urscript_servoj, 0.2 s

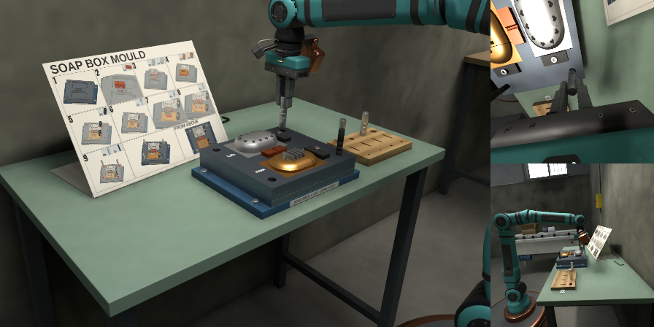R joints -1 0 99 0 80 97, 660 10 964, 0 0 -100, 99 -10 0, 17. Camera -72 929 1332, 62 -66 -42, -72 -69 3
servoj([-0.0157, 0.0036, 1.7306, 0.0008, 1.4028, 1.6867])
rq_move(215)

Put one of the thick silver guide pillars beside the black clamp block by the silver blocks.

servoj([-0.0188, 0.0044, 1.7338, -0.0071, 1.3959, 1.6911])
rq_move(255)
